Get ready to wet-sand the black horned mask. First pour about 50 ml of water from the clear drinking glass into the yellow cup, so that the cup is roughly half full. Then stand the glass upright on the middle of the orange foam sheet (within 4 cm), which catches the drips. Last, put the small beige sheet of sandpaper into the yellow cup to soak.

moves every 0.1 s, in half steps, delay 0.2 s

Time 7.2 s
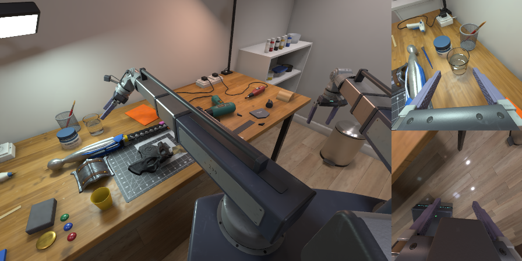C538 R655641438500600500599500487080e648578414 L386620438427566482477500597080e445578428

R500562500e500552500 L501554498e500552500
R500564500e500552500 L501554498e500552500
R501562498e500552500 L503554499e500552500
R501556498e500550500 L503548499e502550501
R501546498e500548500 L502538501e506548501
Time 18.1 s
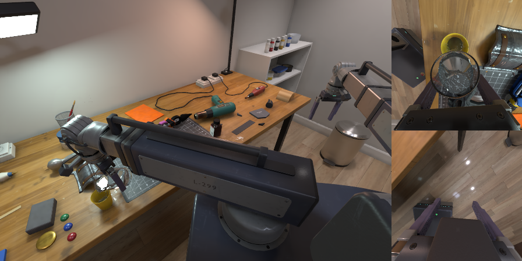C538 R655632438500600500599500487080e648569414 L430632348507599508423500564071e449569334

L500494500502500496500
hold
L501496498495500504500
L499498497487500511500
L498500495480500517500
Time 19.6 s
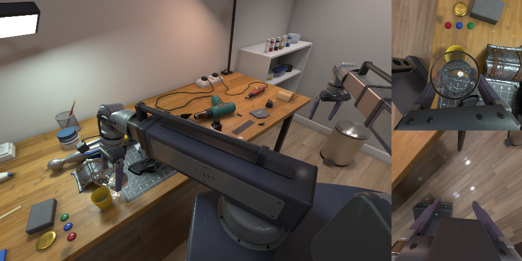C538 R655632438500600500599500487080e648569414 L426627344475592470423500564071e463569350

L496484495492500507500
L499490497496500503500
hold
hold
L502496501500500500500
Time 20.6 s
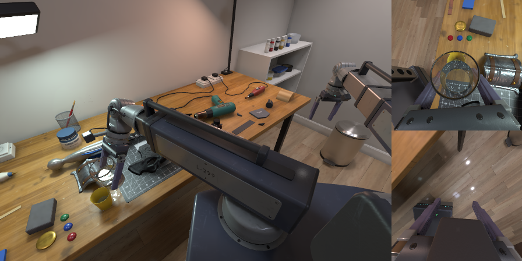C538 R655632438500600500599500487080e648569414 L425624343468586461423500564071e465569352

L489476526487500511500
L480466544481500515500
L472458564477500518500
L462462591480500517500
L456470612487502511500
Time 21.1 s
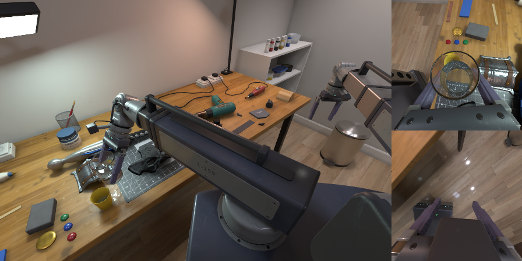C538 R655632438500600500599500487080e648569414 L422619349461579453423501564071e465569365

L452484624495502506500
L452492628
L452496628
L452498628
L454498629
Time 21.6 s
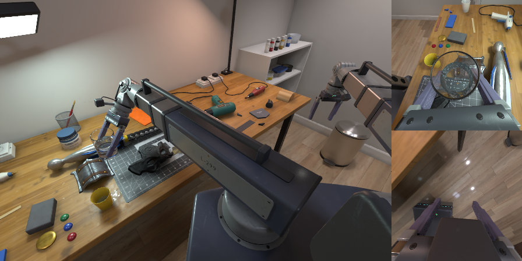C538 R655632438500600500599500488080e648569414 L411614376456572446423500564071e454569393

L454498629
L454498629
L453498627503500499500
L457506619505500496500
L464512610508500493500
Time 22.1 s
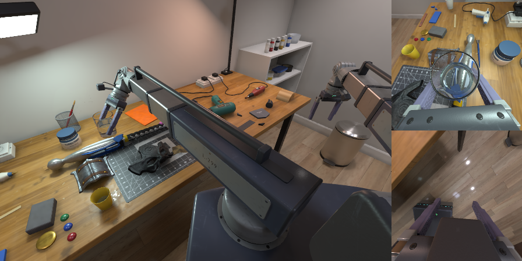C538 R655632438500600500599500487080e648569414 L400615407456572447423500564071e441569423

L470512590508500493500
L476508573507500495500
L484502548
L491500531
L495498513503500499500
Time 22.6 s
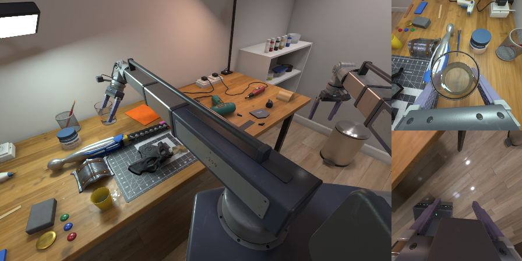C538 R655632438500600500599500487080e648569414 L391617429459576450423501564071e431569441

hold
L501496498
hold
hold
R501502498 L503498499
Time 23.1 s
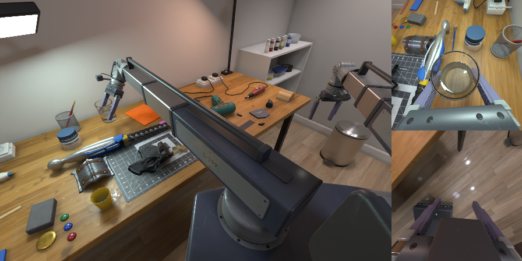C538 R655632438500600500599500487080e648569414 L390618432460577451423500564071e430569442

R501514498e500516500 L503510499e503516499
R501532498e500532500 L503528499e503532499
R501552498e500546500 L501548498e499546497
R501564498e500552500 L501560498e496552494
R503564499e500552500 L501560498e496552494
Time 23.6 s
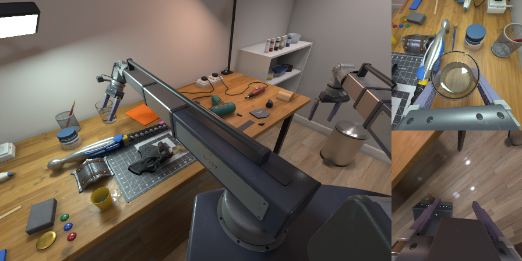C538 R654636438500600500599500487080e648574414 L390621432460577451423500564071e430574442

R503562499e500550500 L503556499e499550497
R503562499e500552500 L502554501e500552500
R500558500e500552500 L502548501e504552502
R500544500e500546500 L502534501e506546505
L503516499
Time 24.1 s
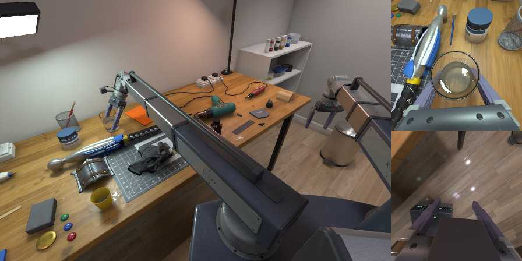C538 R655648438500600500599500487080e648587414 L390635432460578452423500564071e430587442

hold
hold
R501498498
hold
hold
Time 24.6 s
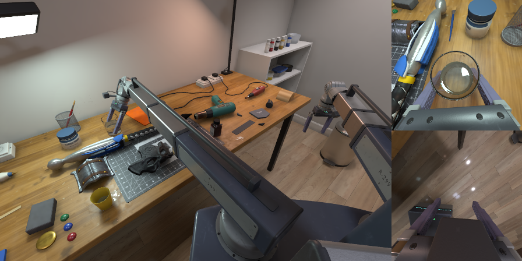C538 R654653438500600500599500487080e648590414 L390639432460577451423500564071e430590442

hold
R501502498 L501498498
R501504498 L501500498
R501498498 L503494499
hold
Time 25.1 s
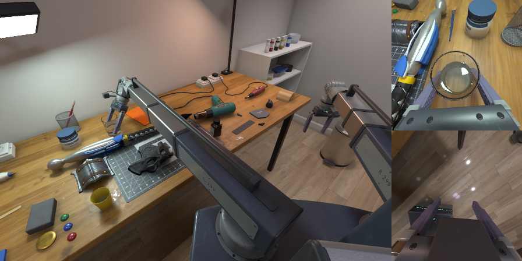C538 R655653438500600500599500487080e648590414 L390639432459577451423500564071e430590442

hold
hold
hold
L500496500500500500510
L500498500
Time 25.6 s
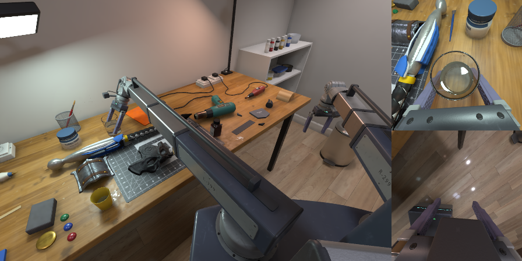C538 R654653438500600500599500487080e648590414 L390638432459577451423500564071e430590442

hold
L501496498
L499492497498500504500
L500484496494500508500
L498470495486500513500
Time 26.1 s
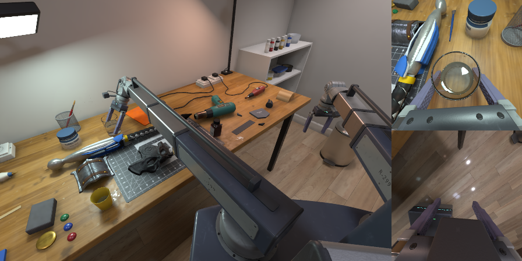C538 R655653438500600500599500487080e648590414 L390638432459577451423500564080e430590442

L498460495481500515500
L498460495481500515500
L498470495487500511500
L498482495
L499490497496500503500
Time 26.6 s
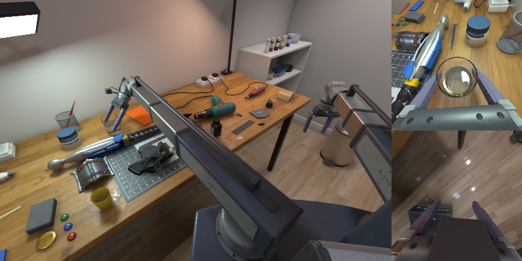C538 R655653438500600500599500487080e648590414 L390632431452566442423500564080e434590446

hold
hold
hold
hold
hold
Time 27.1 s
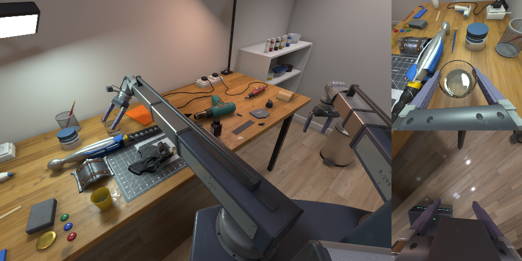C538 R654653438500600500599500487080e648590414 L389630431451564441423500564080e434590446

L501498498
hold
hold
R500504500 L501502498
R500516500e500518500 L501516498e501518498
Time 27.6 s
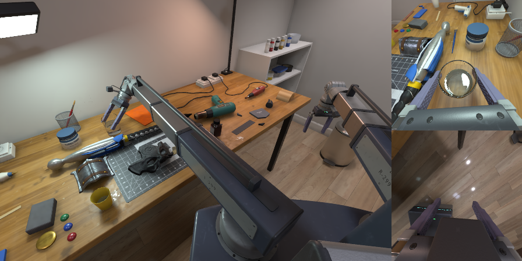C538 R655653438500600500599500487080e648590414 L389630431451564441423500564080e434590446

R500534500e500534500 L501532498e501534498
R503546499e500546500 L501546498e501546498
R503548499e500550500 L500548500e500550500
R501538498e500538500 L500536500e500538500
R500518500
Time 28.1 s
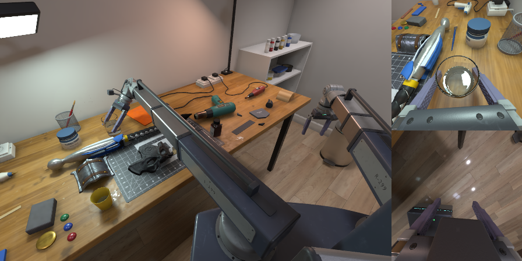C538 R655659438500600500599500487080e648598414 L389637430451564441423500564080e434598446

hold
hold
hold
hold
L501498498500500500460
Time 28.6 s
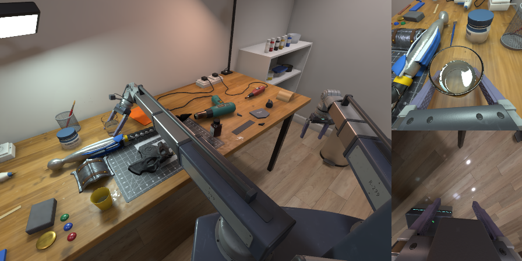C538 R655663438500600500599500487080e648600414 L389641430451564441423500564080e434600446

L501498498500500500460
L501498498500500500460
hold
L501498498500500500460
L503498499500500500460
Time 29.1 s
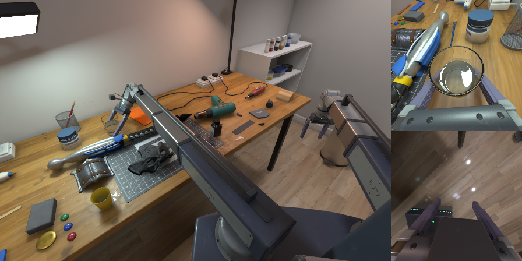C538 R655663438500600500599500487080e648600414 L389641430451564441423500564075e434600446

L503498499502500501490
L501498498502500501490
L501498498500500500490
L501498498500500500500
hold
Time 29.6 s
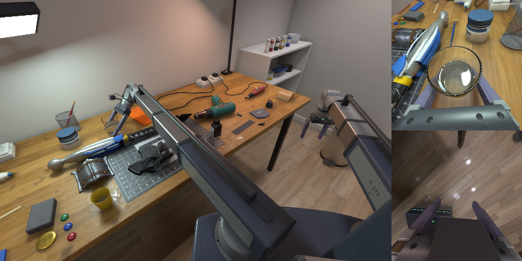C538 R655663438500600500599500487080e648600414 L389641430451564441423500564070e434600446

hold
hold
hold
R501498498 L501496498
R501490498e500492500 L501488498e503492499
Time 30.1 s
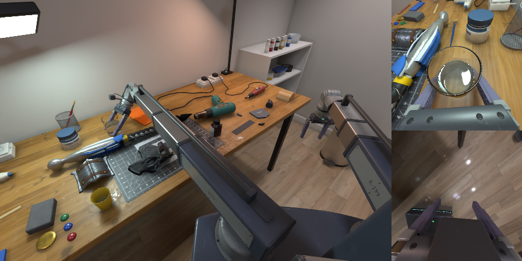C538 R655663438500600500599500487080e648600414 L389641430451564441423500564070e434600446

R501476498e500478500 L501474498e503478499
R500458500e500462500 L501456498e502462501
R501442498e500452500 L503440499e503452504
R501432498e500448500 L502428501e505448507
R501432498e500448500 L502428501e505448507
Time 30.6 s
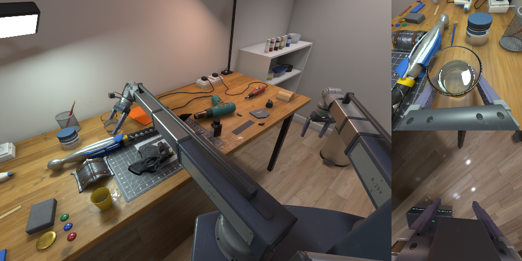C538 R654658438500600500599500487080e648594414 L389636430451564441423500564070e434594446

R503432499e500448500 L500434500e503448504
R500432500e500448500 L501438498e502448501
R501434498e500448500 L503440499e500448500
R501432498e500448500 L503438499e502448501
R503434499e500448500 L503438499e502448501
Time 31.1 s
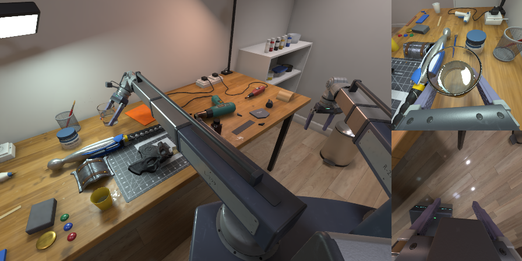C538 R654646438500600500599500487080e648582414 L389622430450563440423500564070e434582447

R503440499e500450500 L501444498e498450499
R500454500e500456500 L501458498e497456496
R501472498
hold
hold
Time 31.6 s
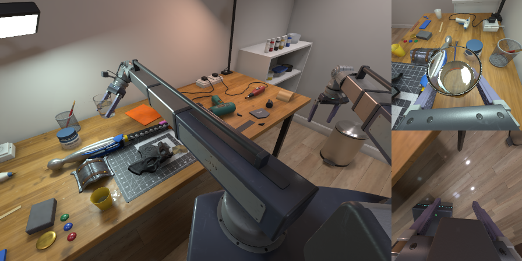C538 R654634438500600500599500487080e648571414 L389611430451564441423500564070e434571446

hold
hold
L506494492
L511494483
L518494464
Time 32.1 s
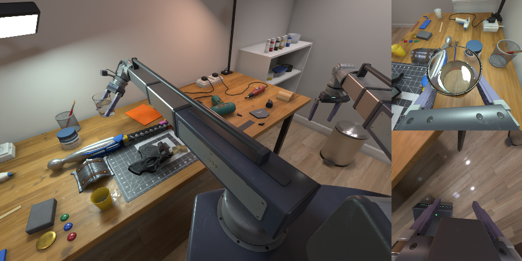C538 R655634438500600500599500487080e648571414 L389611430451564441423500564070e434571446

L525496447
L536496426
L545496408
L553494392
L556494383
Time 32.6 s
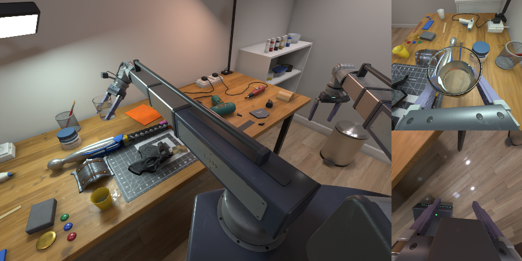C538 R655634438500600500599500487080e648571414 L395611419451564441423500564070e441571433

L559496380
L560496378501498498500
L560496378
L559496377
L558502379504498497500
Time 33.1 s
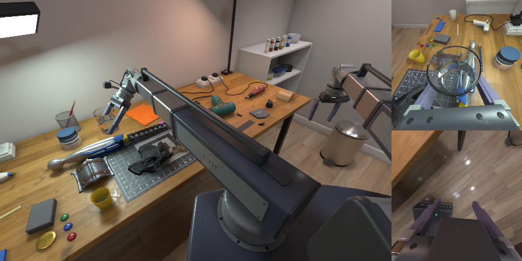C538 R655634438500600500599500487080e648571414 L408611392451564441423500564070e455571406

L558512383508498493500
L554530399516498486500
L547546416524500479500
L541552433530500477500
L536546442528500476500
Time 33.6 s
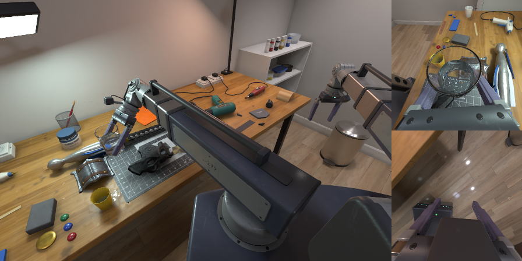C538 R655633438500600500599500487080e648571414 L421615366455571445422500563070e466571378

L533534449523500481500
L529524452517500484500
L522512462511500492500
L515504474
L508498488
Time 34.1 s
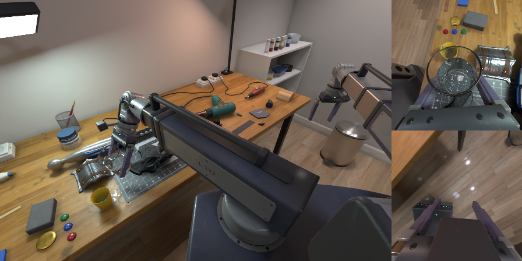C538 R655633438500600500599500487080e648571414 L429625353468586460422500563070e468571359

L503498495
hold
L501498498
hold
hold
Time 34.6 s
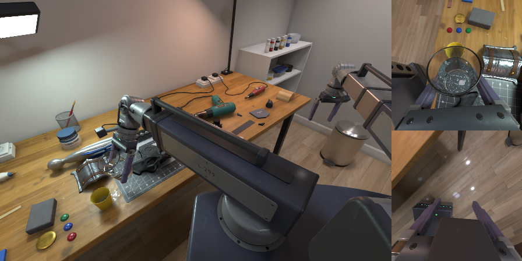C538 R655633438500600500599500487080e648571414 L430625350468586461422500563070e469571358

hold
L502498501501500498500
hold
hold
hold
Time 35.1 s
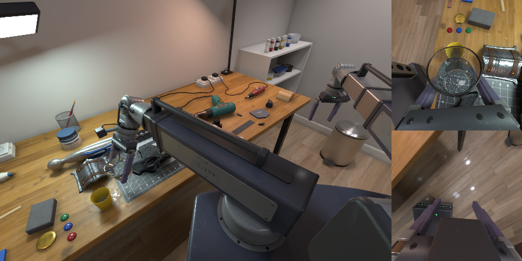C538 R655633438500600500599500487080e648571414 L431625350468587461422500563070e469571358

L500502500504500497500
L499508497508500493500
L496514495515500488500
L495518493519498485500
L495522493523498481500
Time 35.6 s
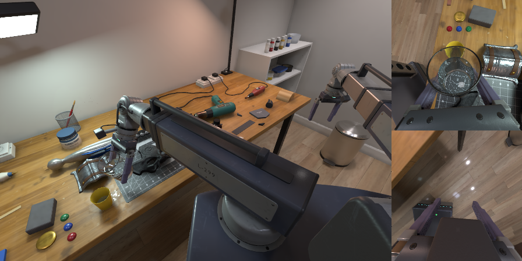C538 R655633438500600500599500487080e648571414 L430626350471589464422500563070e467571355

L496522494527500478500
L499520497528500476500
L504514502528500476500
L505510507528500476500
L509504509529500479500
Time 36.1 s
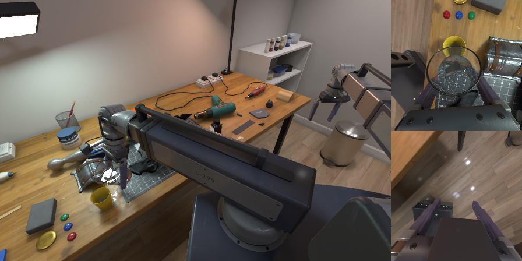C538 R655633438500600500599500487080e648571414 L429632349486597482422500563070e458571346

L509500509526500480500
L507496508523500482500
L504494506516500486500
L503494504512500490500
L504494502508500493500
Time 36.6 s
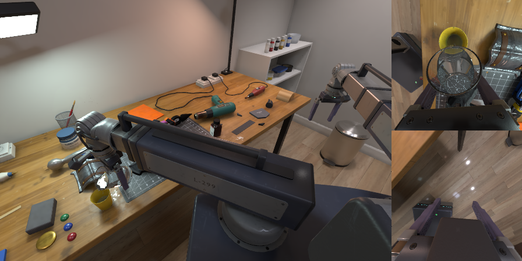C538 R655633438500600500599500487080e648571414 L431633351503600503422500563070e451571338

hold
L502494501504500497500
L502494501504500497500
L502494501504500497500
hold
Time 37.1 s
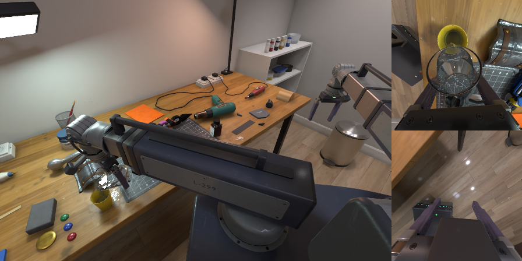C538 R655633438500600500599500487080e648571414 L431633351508599509422500563070e449571336

L501498498495500504500
L498500495487500511500
L496500494480500517500
L495498493477500519500
L494494490473500522500
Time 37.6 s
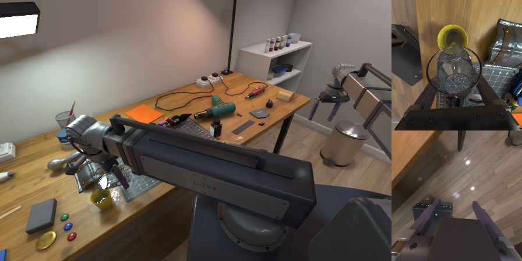C538 R655633438500600500599500487080e648571414 L431633351504600506422500563070e452571338

L492488489470500523500
L491484486469500525500
L489478487469500525500
L489474486472500524500
L489472487475500523500
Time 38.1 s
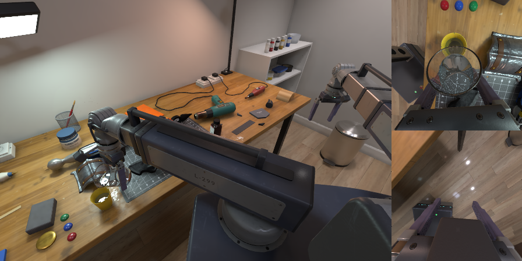C538 R655633438500600500599500487080e648571414 L429632348487598482422501563070e459571347

L491472486477500519500
L492472489480500517500
L495478493486500511500
L496484494491500509500
hold
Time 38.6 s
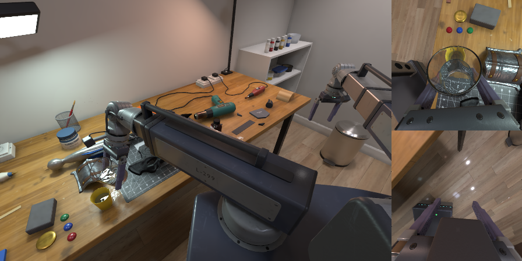C538 R655633438500600500599500487080e648571414 L426626345471589464422500563070e465571353

hold
hold
hold
hold
hold
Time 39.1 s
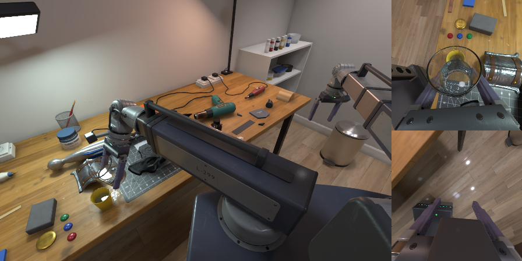C538 R655633438500600500599500487080e648571414 L426625345469587461422500563070e465571353

L499492502496500503500
L499486506493502505500
L499482511489502508500
L498478513488502510500
L496470516485502512500
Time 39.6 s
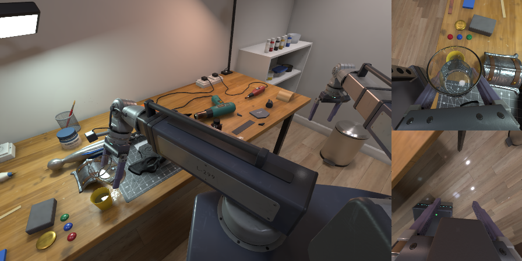C538 R655633438500600500599500487080e648571414 L426624345467585459422500563070e466571356

L495460522480504517500
L493450539475508523500
L493444557474510525500
L493454588481514519500
L493472614488518510500
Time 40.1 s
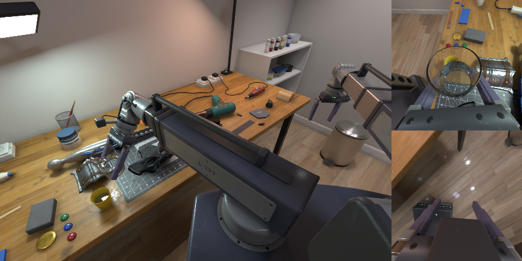C538 R655633438500600500599500487080e648571414 L424616351454572448425500566070e471571368

L491488632495520504500
L492496638500522500500
L492498638500522500500
L493498636501522498500
L492498638500522500500
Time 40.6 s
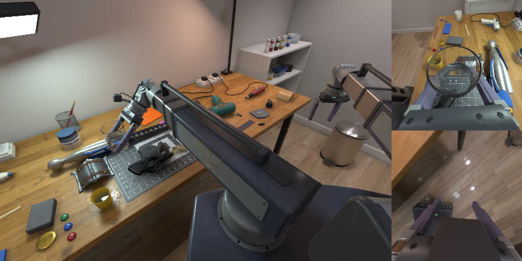C538 R655633438500600500599500488080e648571414 L422611379442564450435500576070e472571391

L492498638503522499500
L494498639502522501500
L494498639503522499500
L495498637500522500500
L493498636500522500500
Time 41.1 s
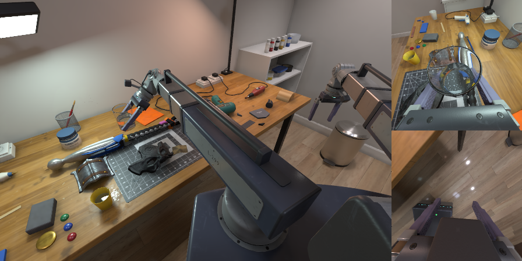C538 R655633438500600500599500487080e648571414 L420611412434564461450500586070e473571416

L493496636500522500500
L493498636500522500500
L495498637501522498500
L496498635501522498500
L495496628502520501500
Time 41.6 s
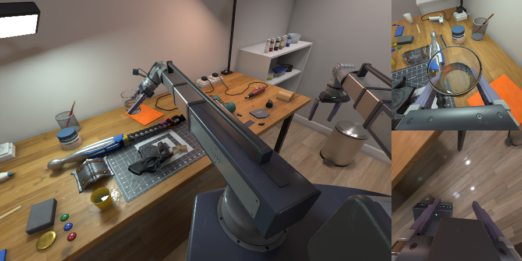C538 R655633438500600500599500487080e648571414 L418611444428564473466501594070e472571440

L496496617502520501500
L496496595502516501500
L497496575500512500500
L499496551500508500500
L501496534500506500500
